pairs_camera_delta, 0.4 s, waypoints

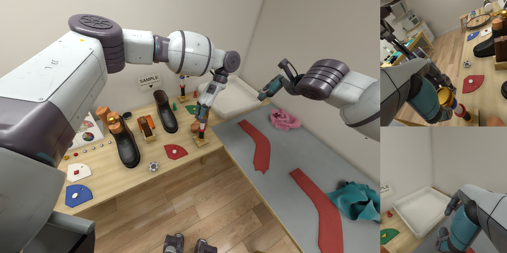R 330 -152 611, -37 28 88, 61 -64 46, 18, tips 24 31 133, 25 85 135, 9 55 93. L 68 -62 667, -4 63 78, 51 -66 56, 46, tips 21 -24 153, 34 -90 155, 9 -90 154. Base. Camera 1503, 0 -62 -78

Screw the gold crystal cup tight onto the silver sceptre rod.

R: position x=+0 y=+0 z=+1 grip=+1 thumb thumb_x=+0 thumb_y=+0 thumb_z=+0 index index_x=+0 index_y=+0 index_z=+0 middle middle_x=+0 middle_y=+0 middle_z=-1 | L: position x=-1 y=+0 z=+1 rotation rx=+0.0 ry=-9.7 rz=-12.1 grip=+5 thumb thumb_x=+1 thumb_y=+3 thumb_z=+0 index index_x=-1 index_y=-4 index_z=+0 middle middle_x=+0 middle_y=-3 middle_z=+0 | base forward=+0 left=+0 turn_left=+0.0
